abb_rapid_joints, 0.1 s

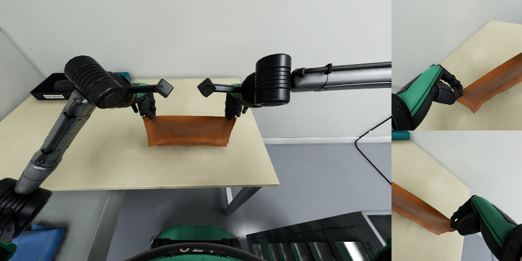R joints 118 51 -110 133 55 -75 90, 451 -105 985, 8 0 -100, 100 -1 8, 0, tips 14 35 125, 22 49 125, 1 50 126, -12 47 122, -27 49 109. L joints 38 36 -29 135 25 -104 46, 454 143 986, 10 0 -100, -100 0 -10, 0, tips 16 -37 124, 22 -51 126, 7 -49 125, -12 -47 122, -28 -49 110. Torso joints 249. Base. Head 0 44. Camera 133 0 1296, 63 0 -78, 0 -100 0
T_ROB_R: MoveAbsJ [117.9,50.8,-110.0,132.7,55.1,-74.5,89.7], vmax, fine, tool0;
T_ROB_R: g_MoveTo 0.0;
T_ROB_R: Set_thumb [14.4,35.0,125.0];
T_ROB_R: Set_index [21.7,49.4,125.4];
T_ROB_R: Set_middle [1.5,50.0,125.7];
T_ROB_R: Set_ring [-12.3,47.0,121.6];
T_ROB_R: Set_little [-27.2,49.2,109.3];
T_ROB_L: MoveAbsJ [37.9,35.8,-29.0,135.0,24.7,-104.0,45.5], vmax, fine, tool0;
T_ROB_L: g_MoveTo 0.0;
T_ROB_L: Set_thumb [16.0,-37.2,124.4];
T_ROB_L: Set_index [22.2,-51.3,125.7];
T_ROB_L: Set_middle [7.0,-49.2,125.4];
T_ROB_L: Set_ring [-12.4,-46.8,122.0];
T_ROB_L: Set_little [-27.8,-48.8,109.6];
Set_torso [248.6];
Set_base [0.0,0.0,0.0];
Set_head [0.1,44.0];

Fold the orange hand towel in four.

T_ROB_R: MoveAbsJ [118.3,50.6,-110.6,133.0,55.0,-74.4,90.3], vmax, fine, tool0;
T_ROB_R: Set_thumb [21.4,79.3,100.2];
T_ROB_R: Set_index [17.4,24.4,112.4];
T_ROB_R: Set_middle [5.0,38.5,118.6];
T_ROB_R: Set_ring [-12.3,47.4,121.7];
T_ROB_R: Set_little [-27.3,49.4,109.3];
T_ROB_L: MoveAbsJ [37.4,36.2,-29.1,135.5,24.5,-104.0,45.6], vmax, fine, tool0;
T_ROB_L: Set_thumb [21.0,-78.3,100.9];
T_ROB_L: Set_index [18.5,-28.4,113.5];
T_ROB_L: Set_middle [4.8,-37.2,119.0];
T_ROB_L: Set_ring [-12.4,-47.5,121.9];
T_ROB_L: Set_little [-27.8,-49.6,109.6];
Set_torso [249.5];
Set_base [-0.1,0.0,0.0];
Set_head [0.0,44.0];
